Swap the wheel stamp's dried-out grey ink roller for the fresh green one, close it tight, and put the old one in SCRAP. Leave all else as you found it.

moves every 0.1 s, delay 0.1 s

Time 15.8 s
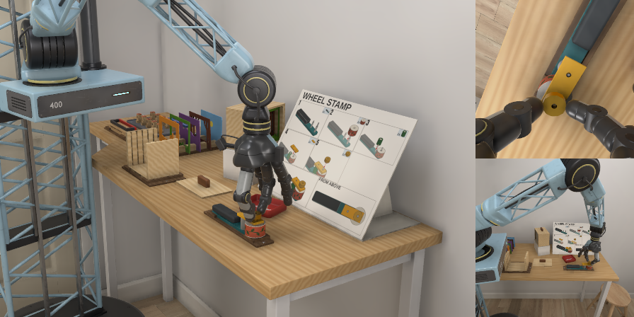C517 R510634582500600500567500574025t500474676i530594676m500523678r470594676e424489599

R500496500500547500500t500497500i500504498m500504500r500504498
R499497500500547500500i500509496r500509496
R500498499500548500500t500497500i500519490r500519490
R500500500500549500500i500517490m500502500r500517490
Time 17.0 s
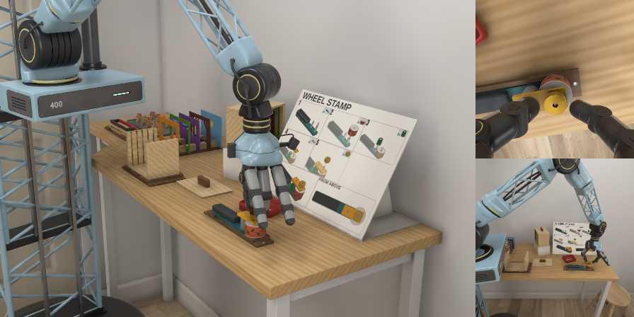C517 R510633582500600500513500401033t500471676i530625657m500527678r470625657e444479624

R500503501500550500500t500503500m500498500
R499502500500551500500t500505500m500496500e515501518
R500502499499546500500t500505500m500496500
R500501500499527500500t500505500m500496500
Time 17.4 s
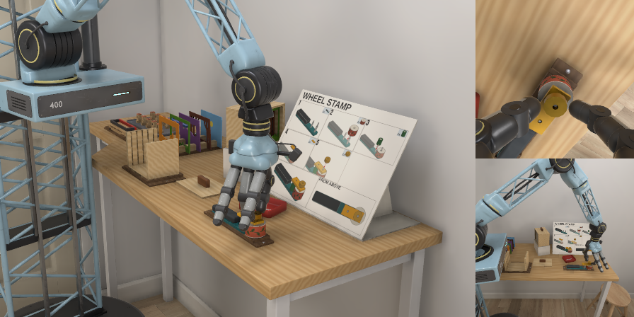C517 R510634582500600500440500420028t500474676i530625657m500525678r470625657e451480632

Rt500501500m500499500
Rt500503499i500499501m500495498r500499501
Rt500505498i500495504m500491497r500495504
R500500500500500500500t500507497i500491508m500489496r500492507
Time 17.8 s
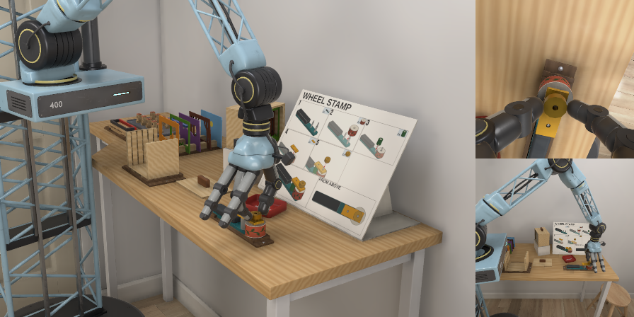C517 R510634582500600499429500430025t500475676i530624657m500523678r470624657e451480633

R500499500500488500500r500493506
R500499500500467500500t500507498i500492506m500489497r500492506
R499500500501453500500i500492506r500492506
R499500500501449500500i500492506r500493505
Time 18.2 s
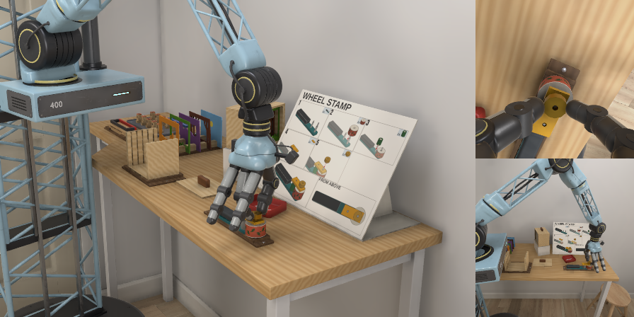C517 R510634582500600499455500411023t500476675i530614666m500523677r470614666e448480628

R500499500500448500500i500492505r500492505e482501477
R500499501500448500500i500496502
R499500500501449500500i500499501r500495503
R499500500501449500500i500496502r500495503
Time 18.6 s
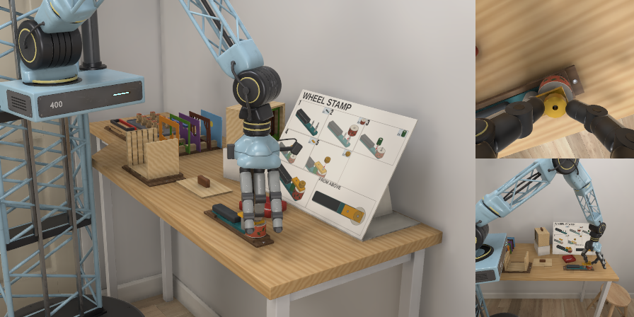C517 R510634582500600500532500405023t500476676i530606671m500523678r470606671e441481619

R499499501500449500500
R499500501500450500500i500497501r500496502
R499500501501451500500i500497501
R499500500501451500500i500496502r500498501e482509477
